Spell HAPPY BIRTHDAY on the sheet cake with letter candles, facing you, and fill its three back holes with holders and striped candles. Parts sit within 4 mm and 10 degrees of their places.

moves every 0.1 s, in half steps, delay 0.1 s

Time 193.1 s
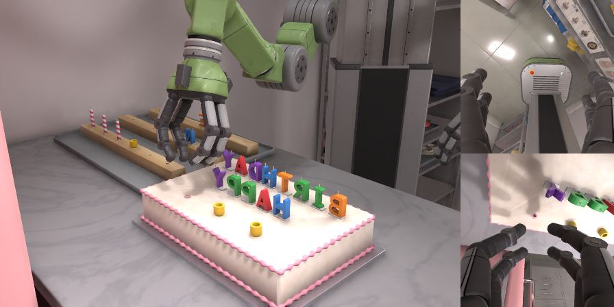C523 R478576431487593467589496455027t518478647i518521647m482522647r482478647e523558507 L624598476500600500400500505126t518574647i518426647m482426647r482574647e654556545

R460500593501460502500
R458500594501460502500
R458502594503460500500
R458504594503460500500
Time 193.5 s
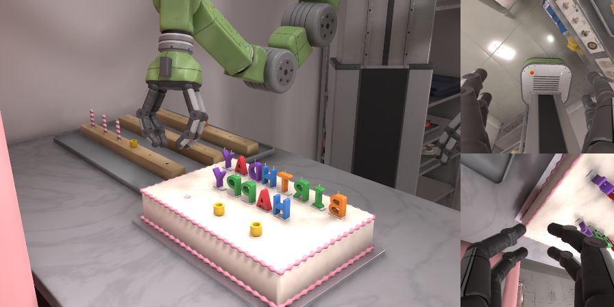C523 R469576450496594465598498483027t518478647i518521647m482522647r482478647e518559518 L624598476500600500400500505126t518574647i518426647m482426647r482574647e654556544

R459504596501460502500
R459504596501460502500
R461506594501458502500
R460508593501460502500
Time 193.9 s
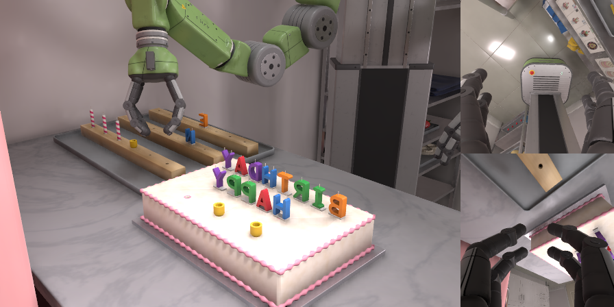C523 R460577470506594466599498512027t518478647i518521647m482522647r482478647e513556528 L624598476500600500400500505126t518574647i518426647m482426647r482574647e654556544

R459508596501460502500
R459508596501460502500
R461510594501460502500
R461516591500460503500
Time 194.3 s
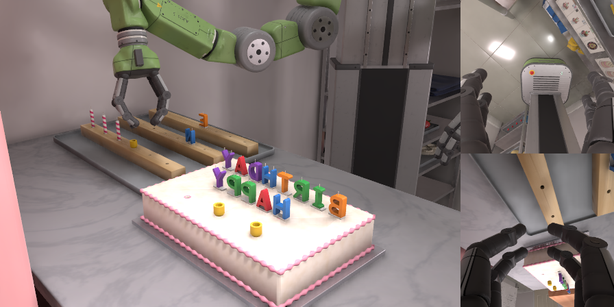C523 R451579490515594469591499541027t518478647i518521647m482522647r482478647e508548536 L624598476500600500400500505126t518574647i518426647m482426647r482574647e654556544

R463526585500462503500
R476540559500468503500
R491546530501478502500
R500530510501488502500
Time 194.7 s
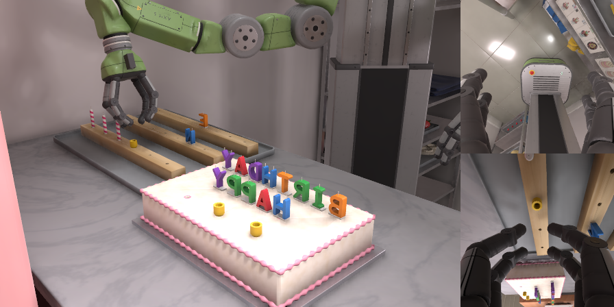C523 R445586505522594473578500563027t518478647i518521647m482522647r482478647e504545541 L624598476500600500400500505126t518574647i518426647m482426647r482574647e654556544

R503508503
R503498500
hold
R501500502
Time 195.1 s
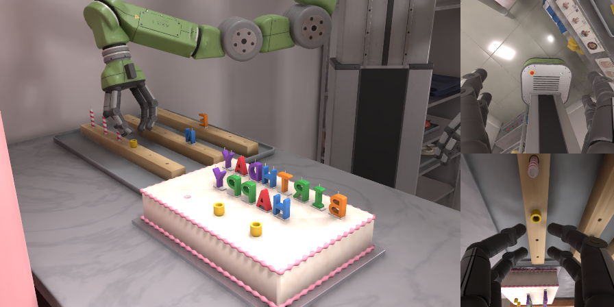C523 R445589505522594474576500565027t518478647i518521647m482522647r482478647e504546541 L624598476500600500400500505126t518574647i518426647m482426647r482574647e654556544

R501512502
R501524502e502510499
R504528502e504510502
R504524502e504510502
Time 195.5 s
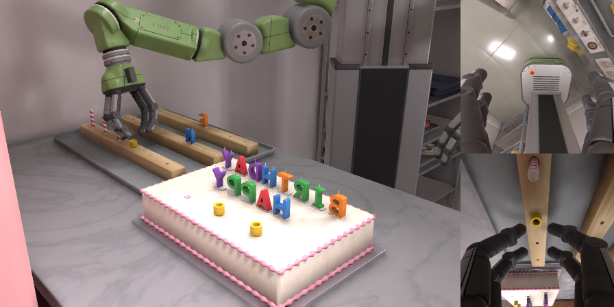C523 R444593505522594474576500565027t518478647i518521647m482522647r482478647e504548541 L624598476500600500400500505126t518574647i518426647m482426647r482574647e654556544

R504514502
hold
R501498502
hold
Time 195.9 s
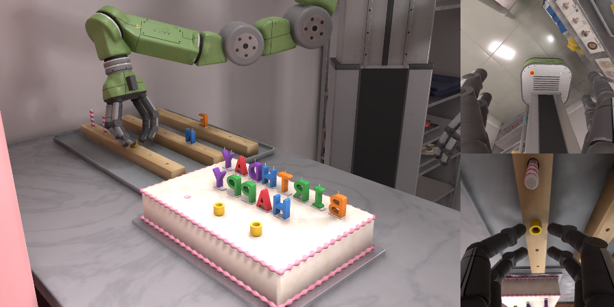C523 R445596505522594474576500565027t518478647i518521647m482522647r482478647e505549541 L624598476500600500400500505126t518574647i518426647m482426647r482574647e654556544

Rt500509500i500492500
hold
Ri500493500
Ri500496500
Rt500504499i500494499
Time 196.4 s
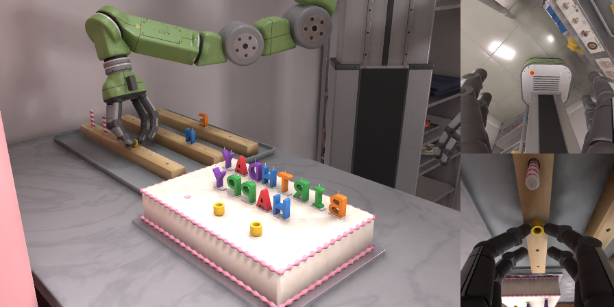C523 R445596505522594474576500565014t518485647i518516647m482522647r482478647e505549541 L624598476500600500400500505126t518574647i518426647m482426647r482574647e654556544

Rt500505498i500491498
Rt500506497i500489496
Rt500507496i500488495
Rt500508496i500488495
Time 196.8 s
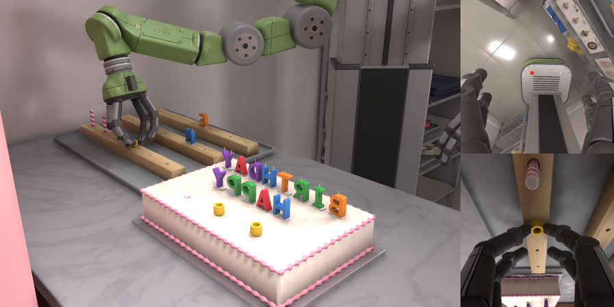C523 R445596505522594474576500565013t518486647i518514647m482522647r482478647e505549541 L624598476500600500400500505126t518574647i518426647m482426647r482574647e654556544

Rt500509496i500488495
hold
hold
R501488502
R501476502
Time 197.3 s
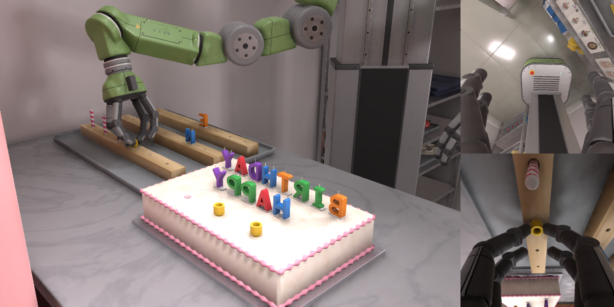C523 R445595505522594474576500565012t518486646i518514647m482522647r482478647e504548541 L624598476500600500400500505126t518574647i518426647m482426647r482574647e654556544

R501464502
R503456503500502500500
R503440500500512500500
R502426496500522500500
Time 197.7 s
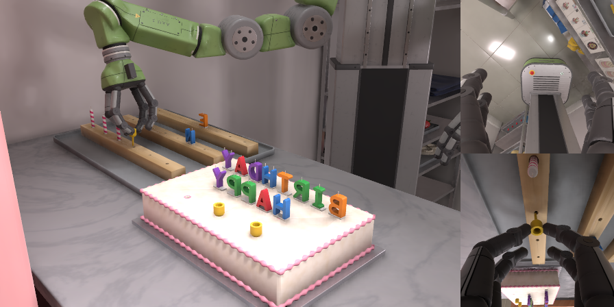C523 R444586505521594473578500562012t518486646i518514647m482522647r482478647e504543541 L624598476500600500400500505126t518574647i518426647m482426647r482574647e654556544

R509426480500530500500
R520438458499536498500
R526456437499538498500
R530474426500538500500
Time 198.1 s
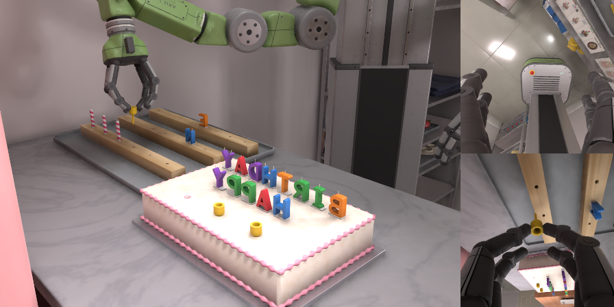C523 R447573497514594469591500541012t518486646i518514647m482522647r482478647e507542538 L624598476500600500400500505126t518574647i518426647m482426647r482574647e654556544

R533482421500536500500
R533484421499536498500
R533484421499538498500
R533488424499538498500
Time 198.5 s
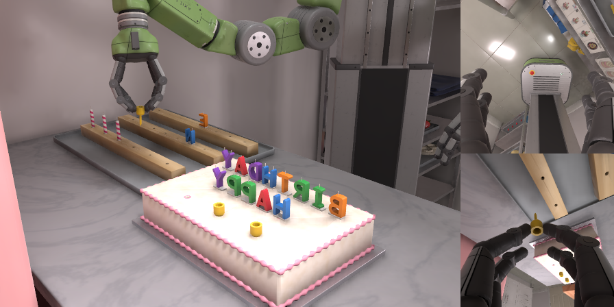C523 R454570479505594467599500514012t518486646i518514647m482522647r482478647e511549531 L624598476500600500400500505126t518574647i518426647m482426647r482574647e654556544

R535490422498536501500
R535492422498536501500
R533492421500538500500
R533494421499538498500
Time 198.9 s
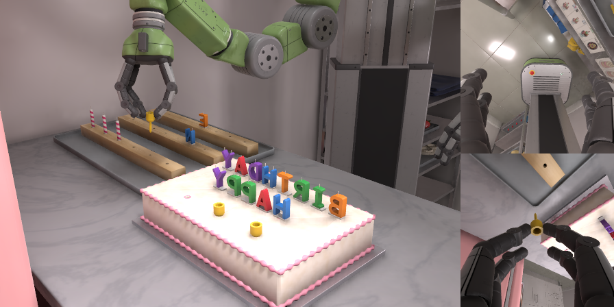C523 R461568462495594467599500486012t518486646i518514647m482522647r482478647e514554521 L624598476500600500400500505126t518574647i518426647m482426647r482574647e654556544

R535496422497538500500
R533498424498538501500
R534496425498538501500
R536496424498538501500
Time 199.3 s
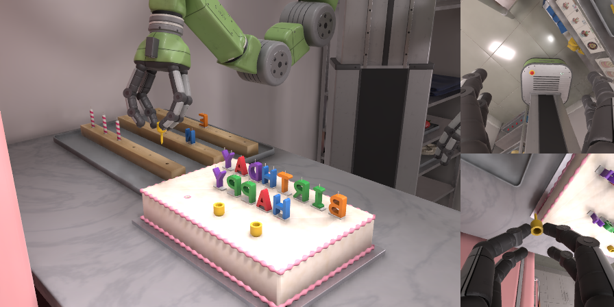C523 R467568445486594469591500460012t518486646i518514647m482522647r482478647e518555511 L624598476500600500400500505126t518574647i518426647m482426647r482574647e654556545

R536496424500538500500
R534500425500538500500
R532510429498536501500
R530522436498536501500
